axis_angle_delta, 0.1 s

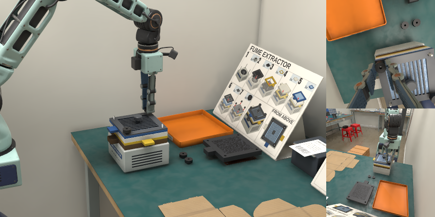R 541 114 158, 0 1 -100, 5 -100 -1, 23. Base. Camera -47 -1366 806, 37 85 -38, 92 -39 1

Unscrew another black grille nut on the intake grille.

position: -0.1 -0.3 -0.2; rotation: -0.02 0.01 -1.00 23.5; gripper: 3.5
base: 0.0 0.0 0.0
